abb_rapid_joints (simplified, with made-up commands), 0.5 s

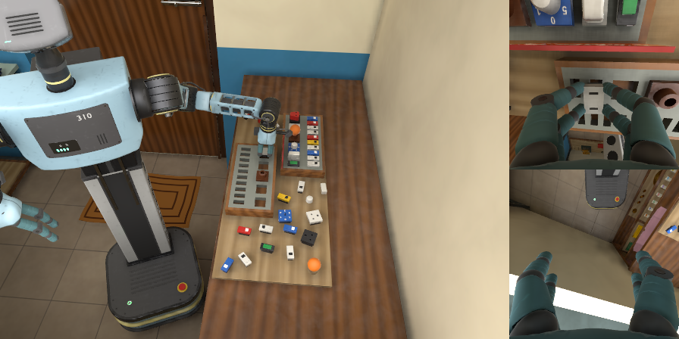R joints 126 44 -101 115 -60 92 159, 379 -130 427, 0 0 -100, 0 100 0, 112, tips 19 -66 131, 19 66 131, -19 66 131, -19 -66 131. L joints -50 8 71 107 -136 96 -81, -12 567 86, -11 -3 -99, 92 -39 -9, 21, tips 19 18 130, 19 -19 131, -19 -19 131, -19 18 130. Torso joints 807. Base. Camera 926 226 1132, -62 20 -76, 30 95 0
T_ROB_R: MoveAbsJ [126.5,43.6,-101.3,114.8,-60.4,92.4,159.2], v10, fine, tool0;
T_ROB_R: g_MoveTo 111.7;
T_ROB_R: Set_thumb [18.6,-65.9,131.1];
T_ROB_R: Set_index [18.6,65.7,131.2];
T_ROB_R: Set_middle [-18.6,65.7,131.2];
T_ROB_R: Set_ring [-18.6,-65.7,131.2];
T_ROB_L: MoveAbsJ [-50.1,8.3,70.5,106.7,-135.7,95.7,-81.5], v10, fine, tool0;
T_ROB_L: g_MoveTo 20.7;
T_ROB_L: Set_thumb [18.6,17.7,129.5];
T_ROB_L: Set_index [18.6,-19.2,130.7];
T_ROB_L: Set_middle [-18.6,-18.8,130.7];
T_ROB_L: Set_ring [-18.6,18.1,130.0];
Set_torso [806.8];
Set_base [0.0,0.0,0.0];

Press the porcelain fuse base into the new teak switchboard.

T_ROB_L: MoveAbsJ [-49.4,8.1,69.6,105.6,-136.3,93.9,-81.3], v20, fine, tool0;
T_ROB_L: g_MoveTo 5.7;
T_ROB_L: Set_thumb [18.6,-11.2,113.6];
T_ROB_L: Set_index [18.6,25.7,97.7];
T_ROB_L: Set_middle [-18.6,25.1,98.7];
T_ROB_L: Set_ring [-18.6,-24.7,100.1];
